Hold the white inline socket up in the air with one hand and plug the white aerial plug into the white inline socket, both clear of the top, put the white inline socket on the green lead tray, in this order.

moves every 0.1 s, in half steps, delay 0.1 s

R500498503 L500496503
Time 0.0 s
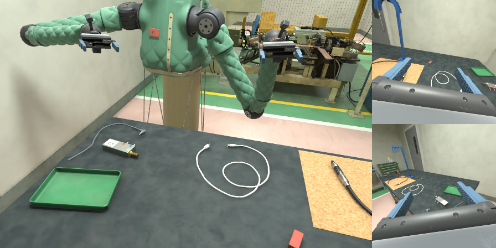C530 R424559491545507411412488454110e296572609 L585558460482510402402510519110e607662574

R506500497500498500500 L499502499501502499500
R516504488500496503500 L494510494503506497500
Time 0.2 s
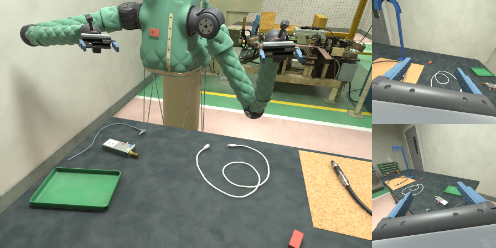C530 R424560491545507411412488454110e296572609 L585558460482510402402510519110e607662574

R534514469503492506500 L492522486504510496500
R556524451504486507500 L486534474509516492494
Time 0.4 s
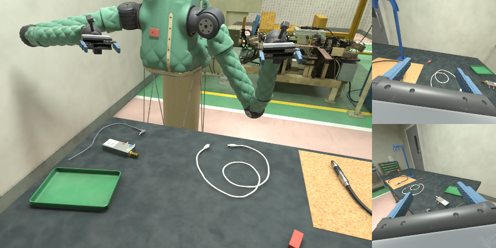C530 R426561489547508412413487452110e296572607 L584560459480512403403511522110e608662574

R569532442504482510500 L482542470511520489500
R575534436504480513493 L482546470511522489487
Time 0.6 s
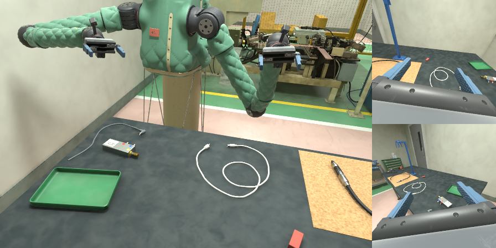C530 R433564482552511415417485447110e299571599 L583564455474516405405514528110e610661575

R575534439504480513500 L482546473511524489500
R573534440505478511494 L481544474511524489493
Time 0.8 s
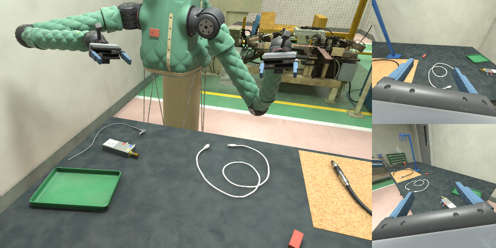C530 R441568475558515420422482440103e302568588 L581570451467522408409516537097e614658577

R572534442507478513500 L479542476511522489500
R573534440505478514493 L478542477511522489493
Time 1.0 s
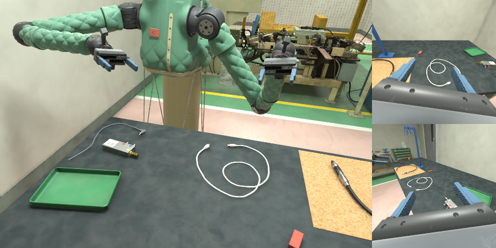C530 R450572468564519425428480434097e307564578 L579575448460527413413518546090e617656577

R572536442505476514500 L481542480511524489500
R573538443507476513493e572404405 L482540481511524489493
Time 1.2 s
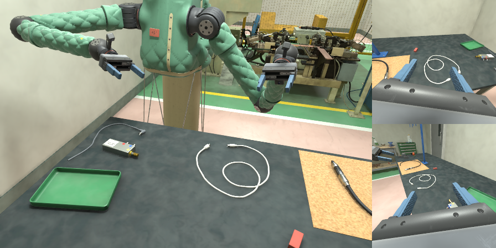C530 R458577460569524432435478427090e312556568 L576581445454533418418520554083e621653577

R573536446508476514500e586388405 L480538483511522489500
R573538446507474516493e603368406 L479538484511522489493
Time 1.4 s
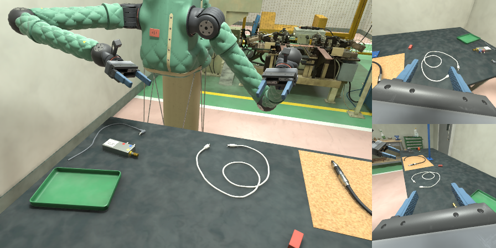C530 R467582454574530439444477421083e320546558 L574586443448539424424521562076e624650576

R570538449505474517500 L483536486511522489500
R570540452505474517500 L482536487513522490500
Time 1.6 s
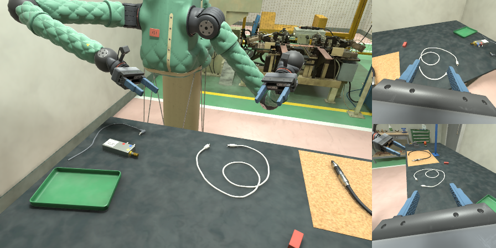C530 R475586447578535448453476415076e330532547 L572590441444544430431521569069e628646574

R569538453508472517492e661376419 L480532488511522489493
R564540454508472517500e664408428 L480534491511522489500
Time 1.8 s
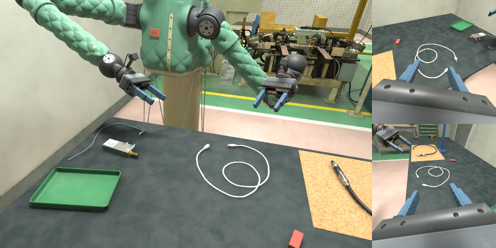C530 R483591441580541457464475410068e344517538 L570595439440550438438520576062e631643571

R561540460507472518492e661436436 L480532491511522489493
R561540466507470518500e664458442 L479532493511522489500
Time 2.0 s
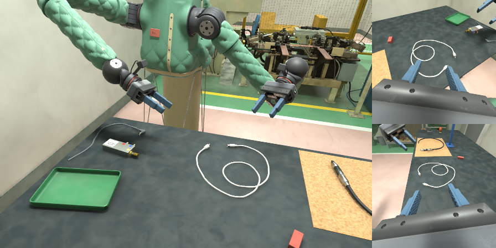C530 R490596436582548467476476406060e361506531 L568599437437555445445519582055e633639569

R557538470507472518492e656480449 L482532493511522489493
R556538474507470518500e641508453 L482532495513522487500
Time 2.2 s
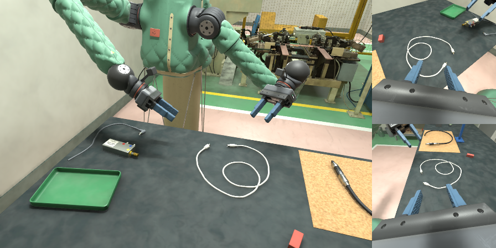C530 R496601432581554478489478403052e377501525 L566603436435560453453517587048e636635565

R551536478507470518492e617536457 L482530498511522489493
R546538484507470518500e597558459 L480532500511522489500
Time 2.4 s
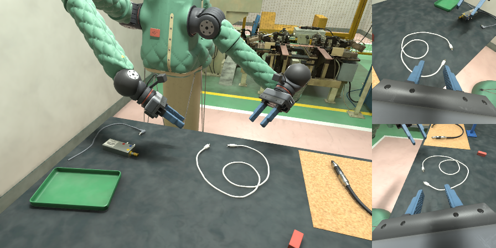C530 R503605429579560490502480402044e392500521 L564607435435565462461515591041e638631562

R540536487507470518496e587568463 L479530498511524489500
R537534492507470518500e585574465 L480526500511524489500
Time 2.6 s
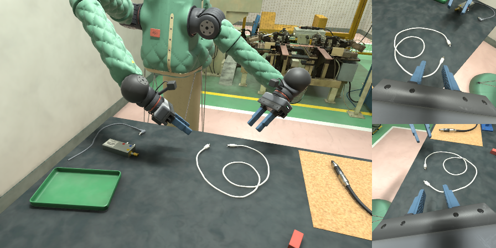C530 R508610427575566501515484402040e401505517 L562611435434569470470512595041e640628558

R533534499507472518500e581576469 L483528503511522489500
R528532503507470518500e578580474 L482526504511522489500
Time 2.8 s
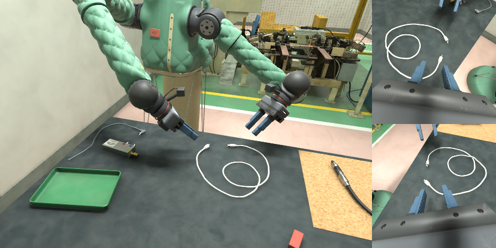C530 R512614426570571511527488404040e409511514 L560615435435573479479509597041e642623554

R523528506507472516500e571580479 L483524505511522489500
R518524510505476514500e563576481 L486520505510518490500
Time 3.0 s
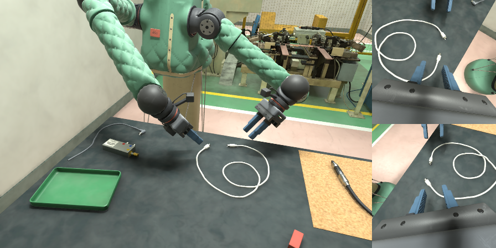C530 R515618426563575521539493408040e417517511 L558618435437577488488505599041e643619550

R511516511505480511500e551568487 L489514505509514492500
R505510511503486509500e537558489 L493508507506510494500
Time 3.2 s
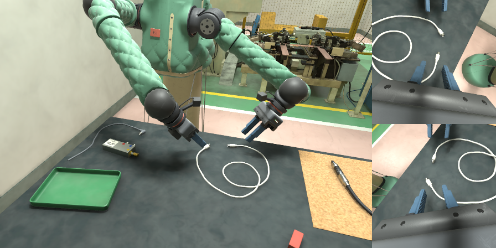C530 R517620426557577528547498412040e422523510 L557621435439579495495502600041e643616546

R501504507501492504500e526546495 L496502504503506497500
hold
